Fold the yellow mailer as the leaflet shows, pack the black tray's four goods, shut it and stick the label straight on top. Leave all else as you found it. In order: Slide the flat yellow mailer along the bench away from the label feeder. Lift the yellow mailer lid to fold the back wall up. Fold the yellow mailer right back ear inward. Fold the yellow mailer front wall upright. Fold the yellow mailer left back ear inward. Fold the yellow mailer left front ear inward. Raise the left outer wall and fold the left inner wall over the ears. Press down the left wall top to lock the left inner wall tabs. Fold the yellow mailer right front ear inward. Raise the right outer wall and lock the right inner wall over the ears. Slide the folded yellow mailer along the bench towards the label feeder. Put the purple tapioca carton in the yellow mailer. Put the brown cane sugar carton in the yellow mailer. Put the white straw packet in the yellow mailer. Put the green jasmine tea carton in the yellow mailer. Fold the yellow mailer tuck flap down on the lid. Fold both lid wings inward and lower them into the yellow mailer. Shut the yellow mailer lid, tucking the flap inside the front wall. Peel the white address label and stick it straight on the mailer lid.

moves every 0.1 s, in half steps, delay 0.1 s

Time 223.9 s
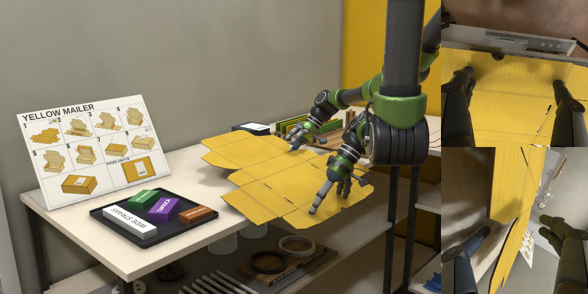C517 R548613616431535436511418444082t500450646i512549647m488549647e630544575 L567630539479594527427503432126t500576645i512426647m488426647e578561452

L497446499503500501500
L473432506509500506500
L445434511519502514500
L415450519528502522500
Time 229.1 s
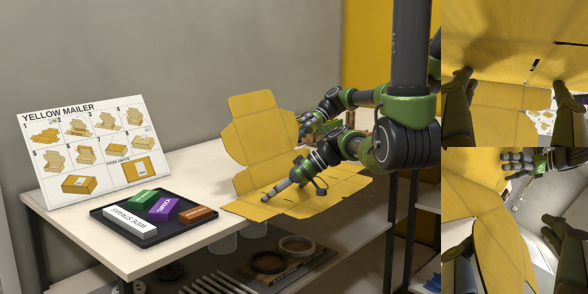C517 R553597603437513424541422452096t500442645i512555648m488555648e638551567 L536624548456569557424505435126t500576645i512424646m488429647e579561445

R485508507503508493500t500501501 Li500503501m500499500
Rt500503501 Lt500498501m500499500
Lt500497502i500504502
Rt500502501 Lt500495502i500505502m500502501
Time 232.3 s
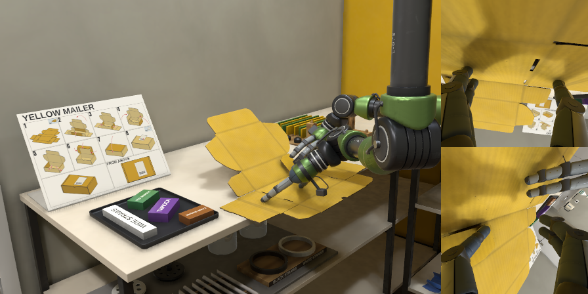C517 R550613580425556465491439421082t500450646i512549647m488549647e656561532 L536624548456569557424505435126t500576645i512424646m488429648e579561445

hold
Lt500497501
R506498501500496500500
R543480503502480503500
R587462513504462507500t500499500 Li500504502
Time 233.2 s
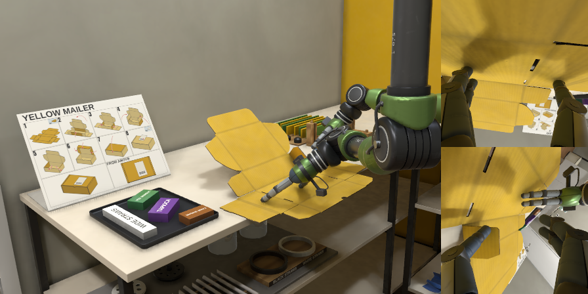C517 R567608586433553449513440421081t500450645i512549647m488549647e658561531 L536624548456569557424505435126t500576645i512424646m488428648e579561445

R564492504471532492500 L498504497t500496502i500504502m500500499
R552490466464554485500 L498486497
R543488441459568481500 L496476498496500493500t500497502i500503501
R539488432458574479500 L494468502491500489500t500495502i500505502m500504501
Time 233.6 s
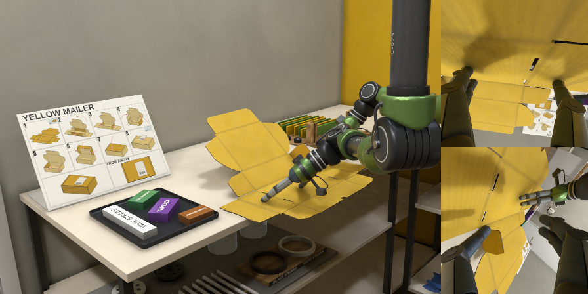C517 R578606588427548452500429430081t500450645i512549647m488549647e660561529 L536623548457570556424505435126t500574646i512426647m488428647e579561445

R534490428458576479500 L495472503486498485500t500488504i500510503m500510503
R532494427460576478500 L496482505479498482500t500478505i500517504m500518504
R524498437465566482500 L497492507480498484500t500498498i500504499m500504499
R516500459478544488500 L498498504485500488500t500500496i500503497m500504497
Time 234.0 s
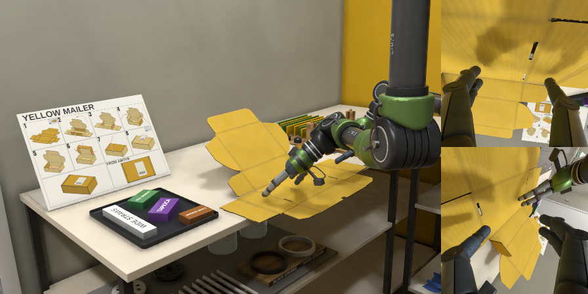C517 R583604577417548473467418453081t500450645i512549647m488549647e669560514 L535620548462577550425506434102t500558651i512439650m488440650e579561447

R508500478 L498500501t500503495i500501496m500502497
Lt500495498i500506498m500507498
R501500497497504499500 Lt500492499i500508499m500503499
Lt500496500i500504500m500503500
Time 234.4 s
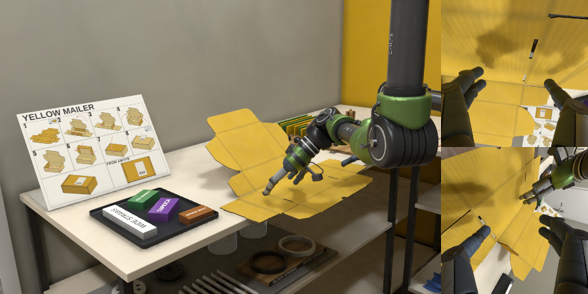C517 R584605574415550482458416464081t500450645i512549647m488549647e675558508 L534620549465581547425506434098t500559646i512442647m488445647e579561450

Lt500496500i500503500m500501500
Lt500491501i500508501m500509501
Lt500499500i500501500m500501500
R503498486495512496500 L500498500496500498500
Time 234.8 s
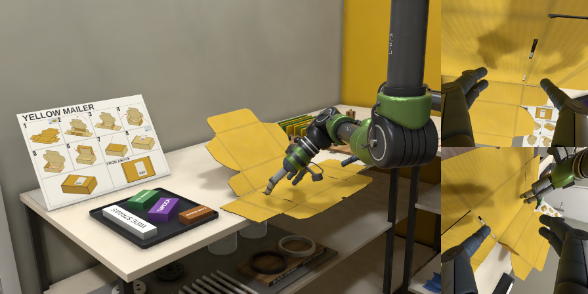C517 R584605574415550482458416465081t500450645i512549647m488549647e675558508 L534620549465581547425506434085t500551646i512449647m488450647e579561450

R508498469487528491500 L497498502491498494500t500503499
R512502449478550488500 L493498504485498488500
R516506433472566487500 L493498504480498484500
R517512427472576487500 L492498505476498482500
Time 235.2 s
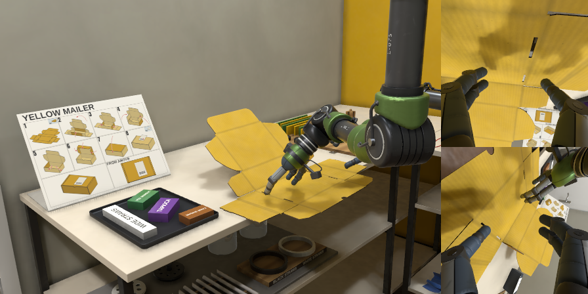C517 R585605571415552489452416475081t500450645i512549647m488549647e678557506 L534620549467584543426505433089t500554646i512447647m488448647e579561452

R519518426472580487500 L492500505475498480500
R518528429474584488500 L491498508474498478500
R515538431475586490500 L491498508474498478500
R513564442478576492500 L491498508474498478500
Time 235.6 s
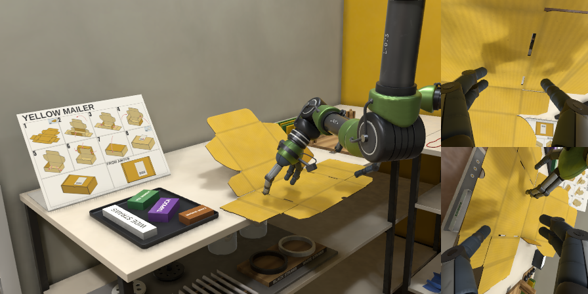C517 R587608559421559518442419514081t500450645i512549647m488549647e693552507 L533620550477592531427504432089t500554645i512447647m488448647e577561460

R510590456484562494500 L490500506474498478500
R508588471491542497500 L490500506474498478500
R504560483 L490500506475498480500
R502528492 L492508505479498482500
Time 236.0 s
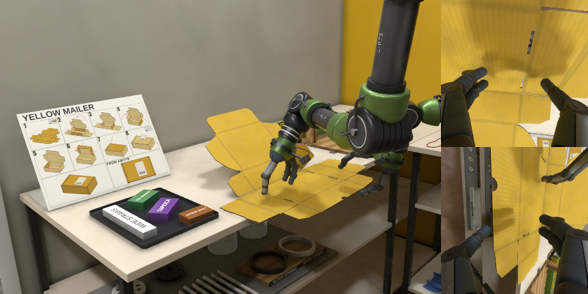C517 R589620553432564537448423538081t500450645i512549647m488549647e699552519 L531620551487598517428503431089t500554645i512447647m488448647e574560469

L494520502483498485500
R493502507 L496534500488500489500
R478498521 L499544498
R472482527499500498500 L500538500
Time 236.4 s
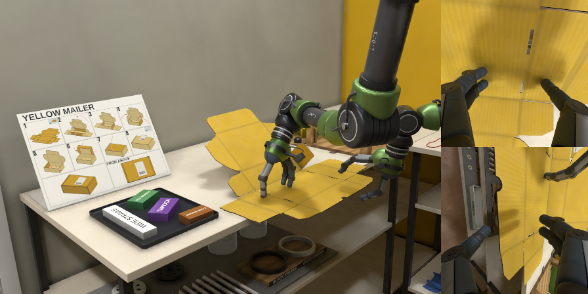C517 R589622553433564539449423540081t500450645i512549647m488549647e699552521 L530623551495600508429502430089t500554645i512447647m488448647e571558476

R475460523498500497500 L501530497500500500500
R477438520497500495500
R475426521496498493500 Lt500499501
R467424531495500492500
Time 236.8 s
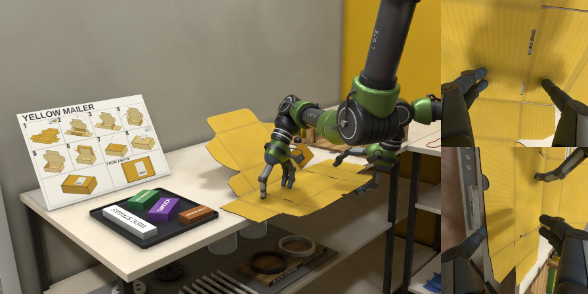C517 R585617556434565538448425540084t500447645i512549647m488549647e694554519 L531624551495600507429502430090t500555645i512447646m488448647e571558478

R458426539495500492500
R449436547495500492500t500507501 Lt500499502i500499502
R440446555495498492500t500508501
R435462561495498492500t500509501 L500530496t500498502
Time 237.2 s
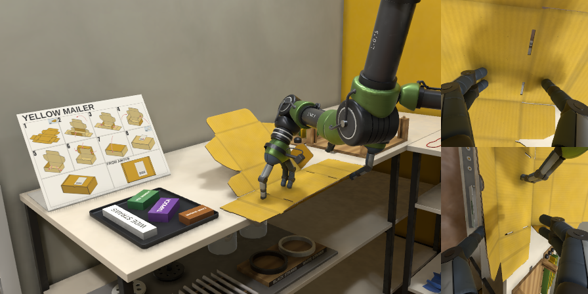C517 R580606561437570535445429543087t500445645i512549647m488549647e687557519 L531624552495600507429501429090t500555645i512447646m488448647e571558479

R431478563495500492500t500510501 L500530496
R436492560496500493500
R445502552497500495500t500508501
R461506535t500508500
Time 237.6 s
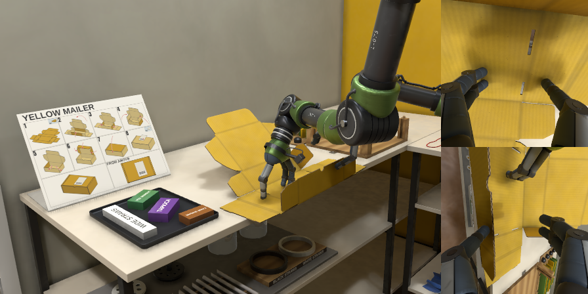C517 R572603570440573533441433545083t500449646i512549647m488549647e673560523 L531624552494600507429501429090t500555646i512447646m488448647e571558479

R475504521 Li500498502
hold
hold
hold
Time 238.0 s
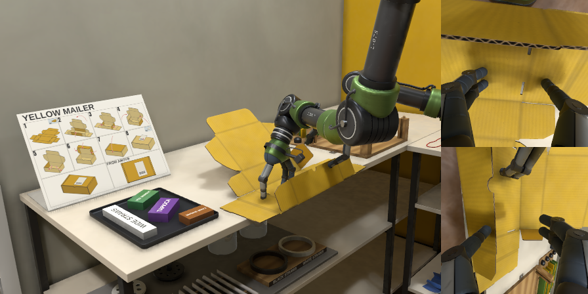C517 R568604573441574532440434545080t500451645i512549647m488549647e667561525 L531624552495600507429501429090t500555646i512447647m488448647e571558479

R528484470505500504500t500504501i500501500m500501500 Lt500498500
R558470439507498507500t500494501i500509500m500509500
R569466427516482506500t500484501i500518500m500518500
R558470442523464502500t500479501i500519500m500519500 Li500498501
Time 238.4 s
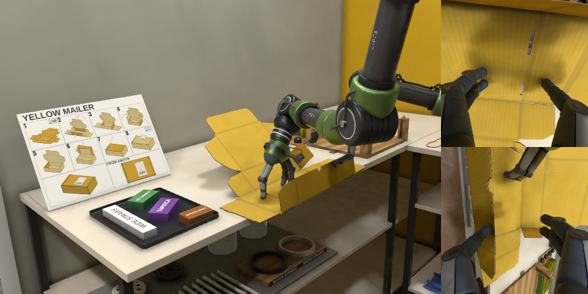C517 R573601568440573533441432543087t500449646i512553647m488553647e671560523 L530624551495600507429502429090t500554645i512447647m488448647e571558479

R533484467529444493500t500482499 Lt500498501
R512496485532430487500t500487498
R501504494532422484500t500496499
R496508498533420481500t500500499
